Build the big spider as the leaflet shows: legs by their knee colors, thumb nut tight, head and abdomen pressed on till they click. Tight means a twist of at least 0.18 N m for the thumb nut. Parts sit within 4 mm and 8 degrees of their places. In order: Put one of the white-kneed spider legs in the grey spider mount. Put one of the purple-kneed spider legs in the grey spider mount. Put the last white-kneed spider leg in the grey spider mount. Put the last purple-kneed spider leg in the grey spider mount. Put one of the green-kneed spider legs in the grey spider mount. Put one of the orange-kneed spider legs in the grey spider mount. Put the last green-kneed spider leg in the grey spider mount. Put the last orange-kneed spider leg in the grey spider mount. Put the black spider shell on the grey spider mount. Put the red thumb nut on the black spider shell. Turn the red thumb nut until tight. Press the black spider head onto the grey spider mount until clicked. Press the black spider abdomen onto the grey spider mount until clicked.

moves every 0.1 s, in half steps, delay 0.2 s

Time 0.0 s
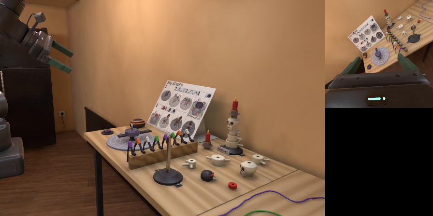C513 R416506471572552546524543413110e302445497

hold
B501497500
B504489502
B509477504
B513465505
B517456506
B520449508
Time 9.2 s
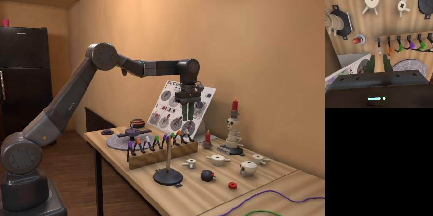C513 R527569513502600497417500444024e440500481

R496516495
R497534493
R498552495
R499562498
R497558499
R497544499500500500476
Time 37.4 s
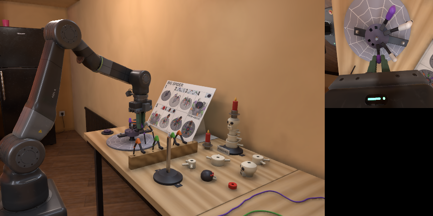C513 R473583525500600500562500579012e407482475

hold
R499498498502500499515
R499498498502500499512
hold
R497500499
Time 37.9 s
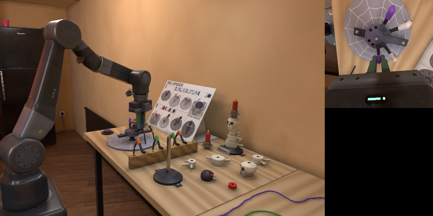C513 R473583525500600500562500578012e407481475

R497496499
R499482498
R501466497500496500500
R504456494497478499500
R511454491497456499500
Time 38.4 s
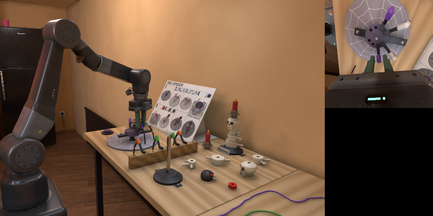C513 R473581525500600500562500578024e407481475

R521464484500436500500
R532478475500422500500
R537488470498416501500
R540492471497414499500
R541494469497414499500
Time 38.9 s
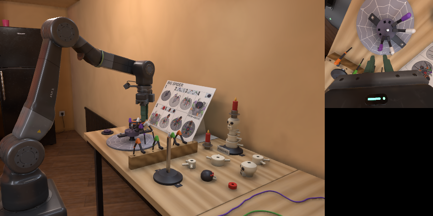C513 R479572521501600500514500599024e407480472

R543494468496414500500
R543496468496414502500
R543498468498414501500
R543498468498414501500
R541500469496414502500
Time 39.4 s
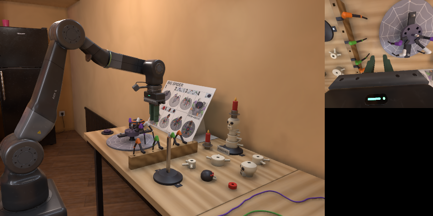C513 R490571513501600498439502579024e412482471

R542502470496414502500
R542502470498412501500
R541506469498412501500
R537508470496414502500
R534510474496418502500
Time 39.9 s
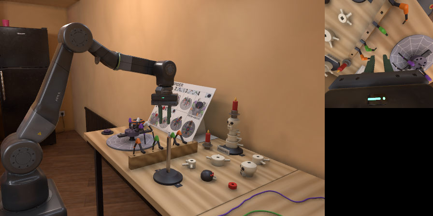C513 R502571505501600497401502511024e420485471

R530512478498424501500
R519512485498442501500
R507510492497464499500
R501506497499484498500
R497500499500494500500
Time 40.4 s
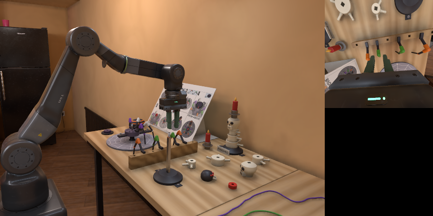C513 R510575500502600496414500448024e426487471

hold
hold
R499508498
R499518498
R497532499
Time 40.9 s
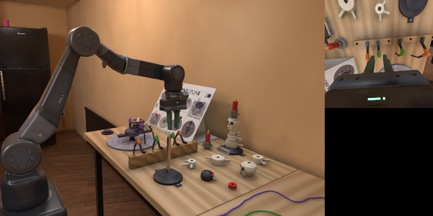C513 R510575500502600496417500444024e426488471

R498540501
R497536499
R497526499500500500476
R497512499
hold
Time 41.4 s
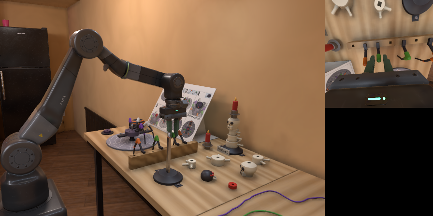C513 R510584499502600496417500444024e428489473

hold
hold
hold
hold
hold
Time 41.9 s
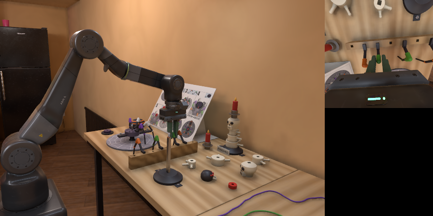C513 R510585499502600496417500444012e429490473

R500496500
R500480500
R496460502
R478434514502498499500
R456414529500494500500
R432412548500490500500
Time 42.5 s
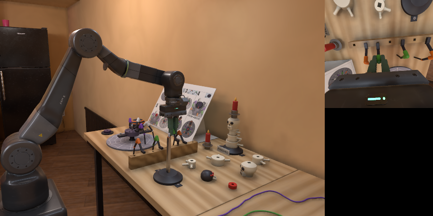C513 R510580500502600496417500444012e428489472

R417422559501488502500
R408436568502486504500
R402444570502486504500
R398456572503484503500
R396466575503484503500
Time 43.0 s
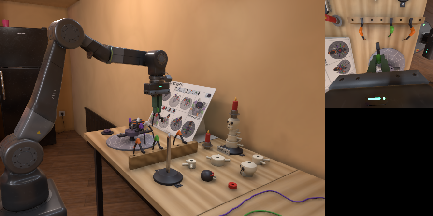C513 R490559515502600497423499436012e412481470

R394480576503484503500
R394498576503484503500
R400528571503484501500
R411556566501486502500
R434584547501492502500
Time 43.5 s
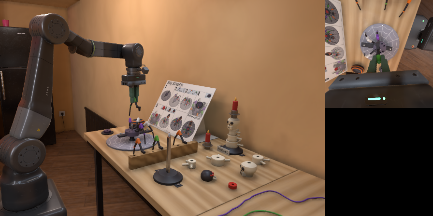C513 R462554535501600499434500425012e398478470

R460596529503496501500
R482580513503498501500
R495554502
R498526496
hold
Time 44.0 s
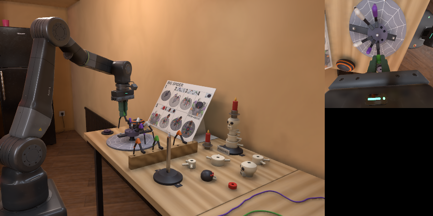C513 R449575544500600500438500421012e396479477

hold
hold
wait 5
R501506497501502502500
R499514498
R499518498501502502500
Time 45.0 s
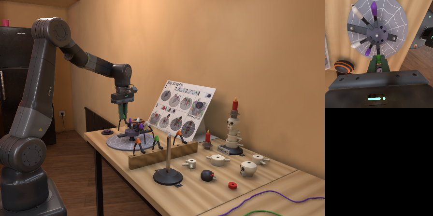C513 R449577544500600500438500422012e397480478

R499518498
R501518497
R499516498
R499508498
R499502498
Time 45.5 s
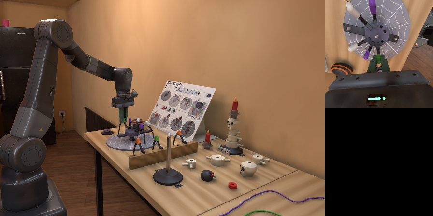C513 R449582544499600500437500422012e398481479

hold
hold
R499500498500500500514
R499500498500500500512
hold
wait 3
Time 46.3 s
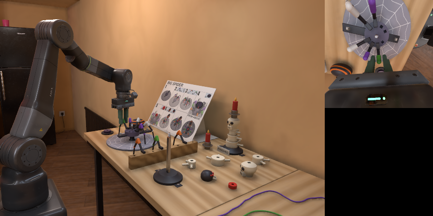C513 R449583544499600500437499422024e398481480

R499488498
R499474498
R513458490
R536448477500502500500
R566452462500508500500
R591470448499512498500
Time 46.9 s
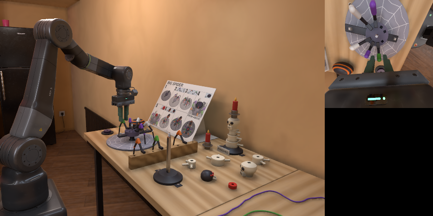C513 R450578543499600500437500422024e398480478

R606484439497514499500
R610492438497514499500
R610494438498516496500
R610498438498516496500
R610500438498516496500
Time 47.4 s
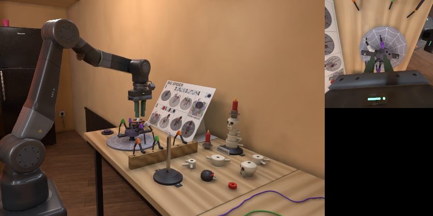C513 R474571530499600499429499429024e407481476

R610504438498516496500
R606506439497514497500
R601510442497514497500
R582516452499510498500
R552518468499506498500
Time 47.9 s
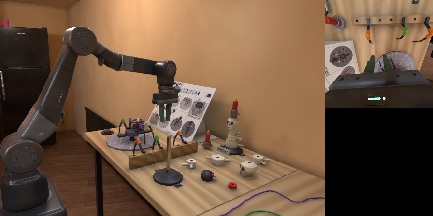C513 R504572514501600498420499440024e424488476

R526512484
R509504496
hold
hold
hold
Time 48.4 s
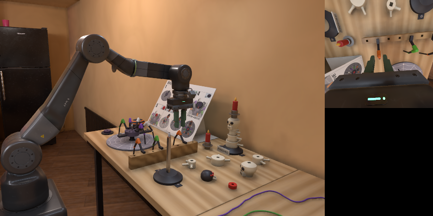C513 R518575507502600497417499445024e433493476

hold
hold
R496498500
hold
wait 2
R498508501
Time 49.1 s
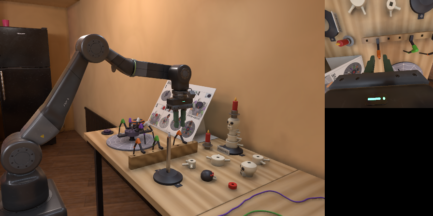C513 R517575507502600497417500444024e433493476

R498520501
R497532499
R497540499
R497536499
R500524500500500500476
R497512499
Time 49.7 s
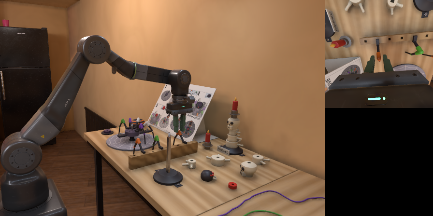C513 R517582507502600497417500444024e434494477

R497504499
hold
hold
hold
hold
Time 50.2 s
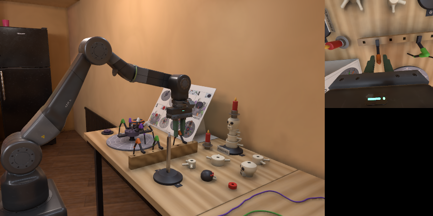C513 R517585507502600497417499444024e435495478

hold
R499496498
R499482498
R496464500500498500500
R481440506500490500500
R461422515501480502500
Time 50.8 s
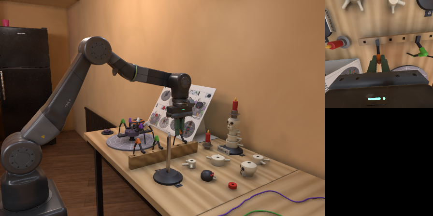C513 R517583507502600497417499444012e435495477

R434418525501472502500
R413426530501468502500
R400436536501466502500
R396444538501466502500
R395454540501466502500
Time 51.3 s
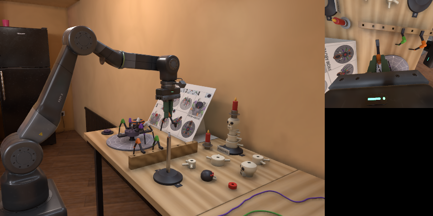C513 R502564513502600497431499427012e422487474

R391460540502466504500
R389470541502464504500
R389480541501464502500
R387496542501464502500
R389512541501464502500
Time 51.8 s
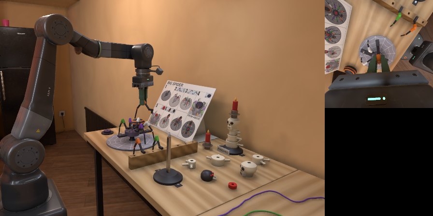C513 R473554524501600499459499409012e403478469

R398538537501464502500
R412562533503466501500
R438582523503474501500
R464590512501482502500
R485572505501490502500
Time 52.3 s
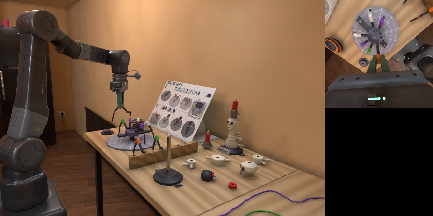C513 R447563534501600499490500401012e391476465

R496546500
R499520498
R499506498
hold
hold
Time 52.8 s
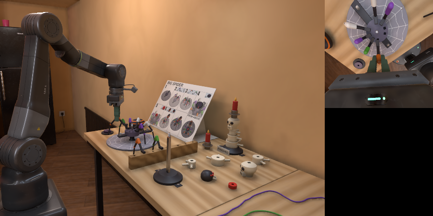C513 R443577535500600500496500400012e392477470

hold
hold
R501498497
hold
R501498497
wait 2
R499506498500500504500
R497514499501502508500
R497518499
R499518498
